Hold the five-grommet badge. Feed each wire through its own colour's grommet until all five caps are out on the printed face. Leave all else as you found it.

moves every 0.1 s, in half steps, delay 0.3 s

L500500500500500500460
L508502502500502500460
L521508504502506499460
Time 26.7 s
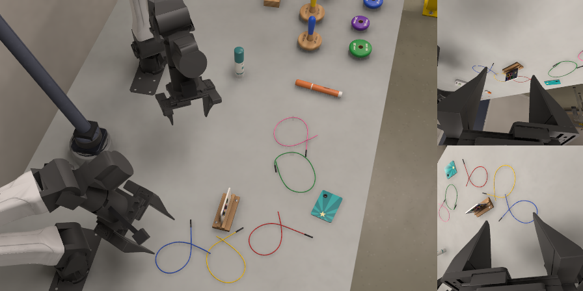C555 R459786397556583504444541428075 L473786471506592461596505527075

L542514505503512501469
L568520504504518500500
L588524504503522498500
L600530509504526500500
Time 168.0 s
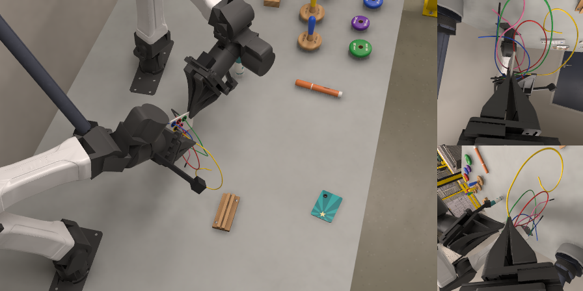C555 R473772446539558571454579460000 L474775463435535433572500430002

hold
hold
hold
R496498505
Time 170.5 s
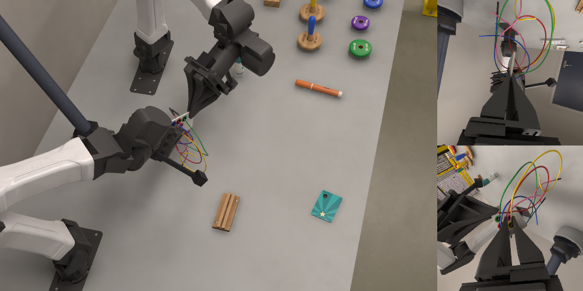C555 R466773453520553583454579461010 L474775463435535433572500430002

R494490482
R491480468
R489472453498500501500
R486474444492508507500 L500500500502496503500
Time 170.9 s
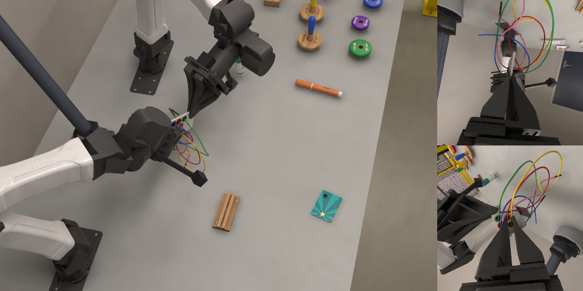C555 R466773453520553583453579461010 L474775463435535433572500430002

R483486440483520515500 L504500500504494502500
R483504440474532522500 L513504502509490499500
R483520447465542527500 L522510506516486495500
R483532452462548527500 L529516511522480494500
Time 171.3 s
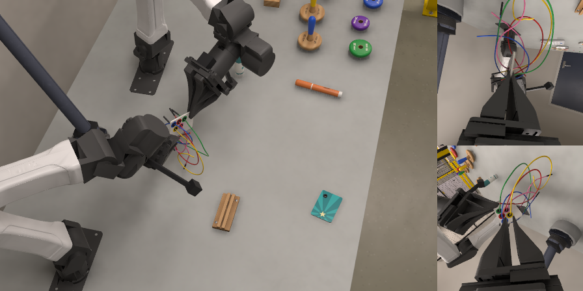C555 R465769445521555581452578460010 L474775463435535432572501431002

R485538455460552523500 L533520513525476492500
R486538457463554517500 L536518514525472492500
R487534459467552508500 L538516513523468491500
R488528468473542502500 L539516514521466492500
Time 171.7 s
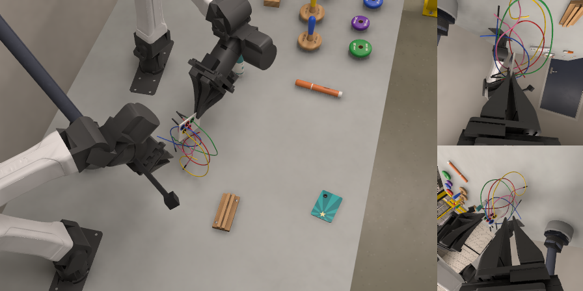C555 R461773434529575559428558461010 L478777464444544430580506440002

R489522477479530500500 L539518514519464493500
R492514486488518500500 L539518514515464494500
R496508493494508501500 L539516514513462495500
L536518514511462498500
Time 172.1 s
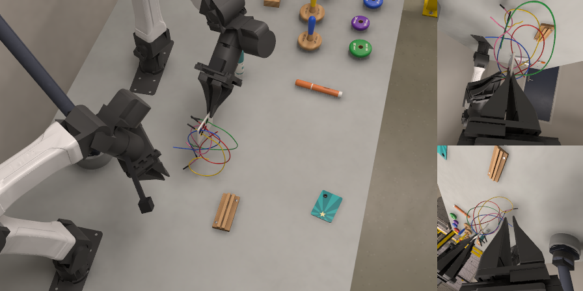C555 R459778428539586532416548475010 L485780467461557428591509458002

R500502496 L532522511509464504500
L526528508508470514500
L518534508505478525500
L509538504503486533500
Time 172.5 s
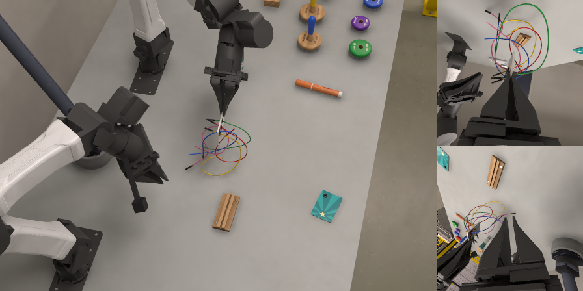C555 R458780427540587527414547477010 L492784469480564426598510482002

L503538501502492538500
L497536499500496539500
L495534499498496540500
L495534499499496538500
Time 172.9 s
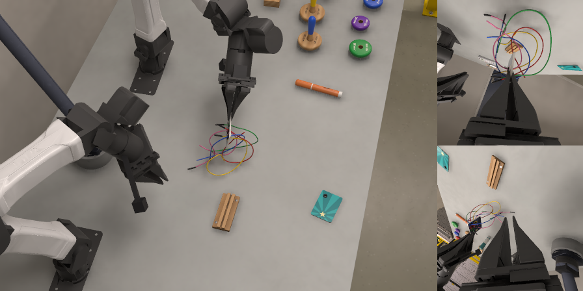C555 R459780427540587527414547478010 L495790470479564426596527496002

L495534499500498535500
L494532497500498535500
L494532497499498533500
L494530497499498531500
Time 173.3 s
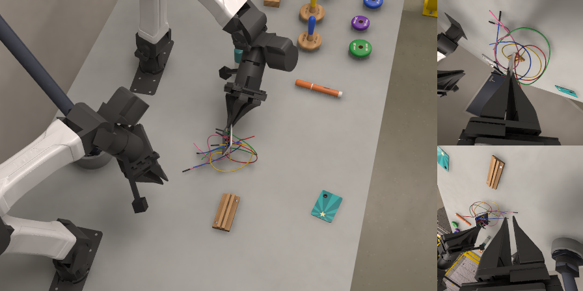C555 R459780427540587527414547478010 L494797470466557425587549498002

L495530499499498531500
L495526499499498526500
L496520498498500520500
L498512497
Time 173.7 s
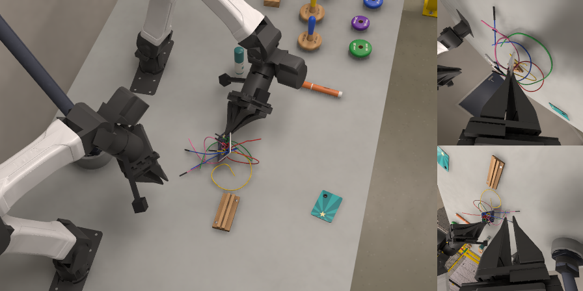C555 R459780427540587527414547478010 L493803470456550425575566500002

L501506497499500505500
hold
hold
hold
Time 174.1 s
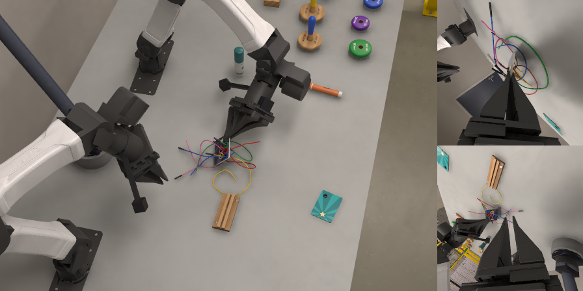C555 R459780427540587527414547478010 L492806470451544425567574500002

hold
hold
hold
hold
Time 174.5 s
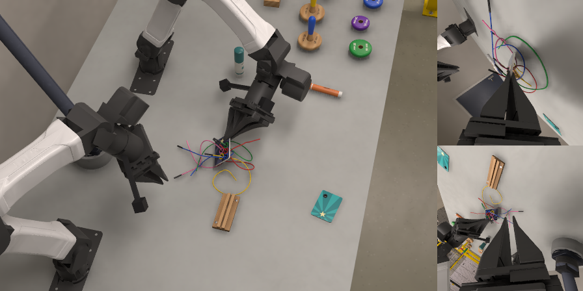C555 R459780427541587527414547478010 L492807470451544425566575500002

hold
hold
hold
L502504499
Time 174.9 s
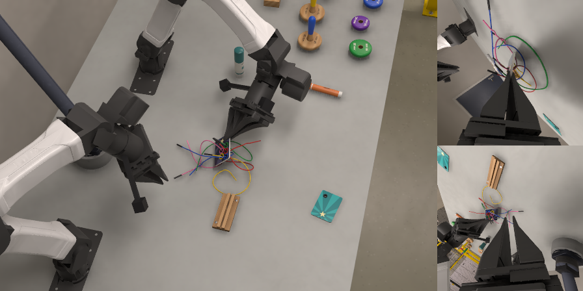C555 R459780427541587527414547478010 L492807470451544425566575500002

L504510500
L506514499
L506514499
L508514498
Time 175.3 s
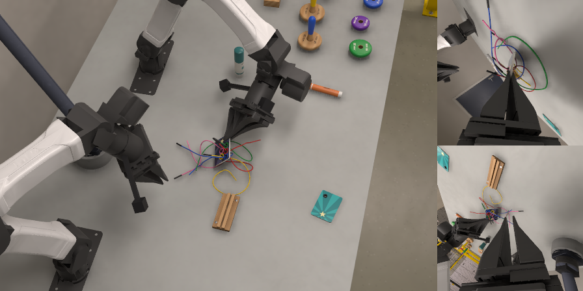C555 R459780427541587527414547478010 L492807470450544425566575500002

L508512498
L506508499
hold
hold
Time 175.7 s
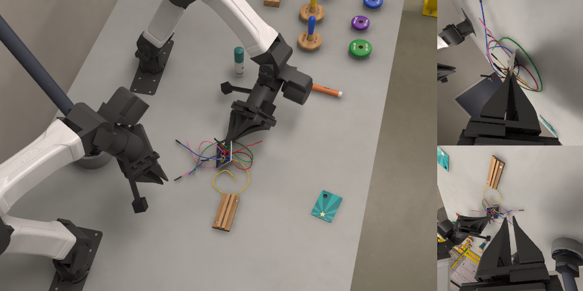C555 R459780427541587527414547478010 L493810470450544425566575500002

hold
hold
hold
hold
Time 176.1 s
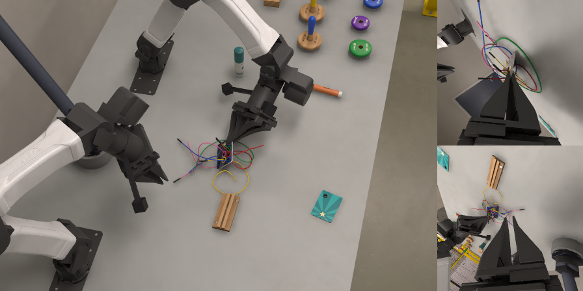C555 R459780427541587527414547478010 L494810470450544425566575500002

hold
hold
hold
hold
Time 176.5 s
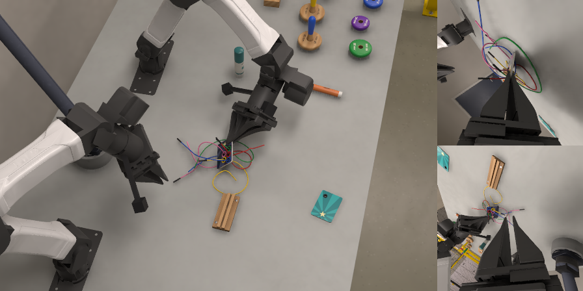C555 R459780427541587527414547478010 L494810470450544425566575500002

hold
hold
hold
R499500498500500500530 L503502498499500498511
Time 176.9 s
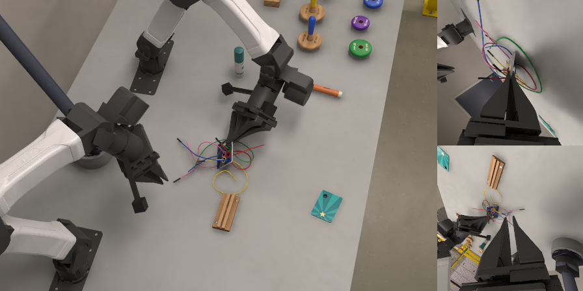C555 R459780427541587527414547478010 L494810470450544425566575500002

hold
L502502499
hold
hold
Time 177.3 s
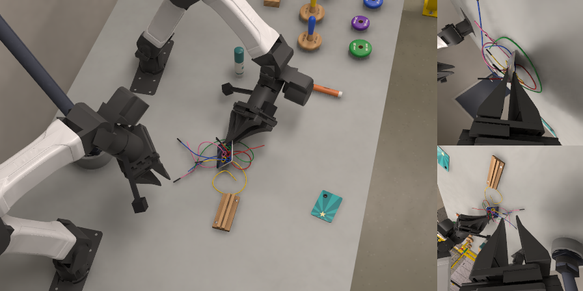C555 R459780427541587527414547478031 L494810469451544425566575500013

hold
L501500502
L506496510
L510490517
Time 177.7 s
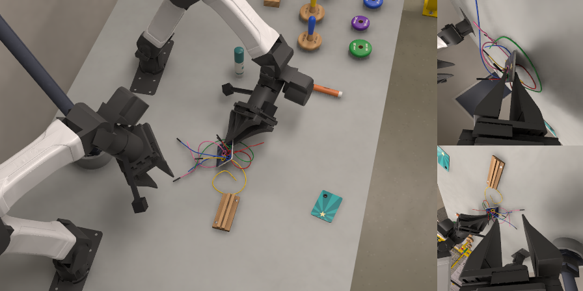C555 R459780427541587527414547478040 L494810469451544425566575500013

L513486522
L514482524503498498500
L515478526509496492500
L515468526516494484500
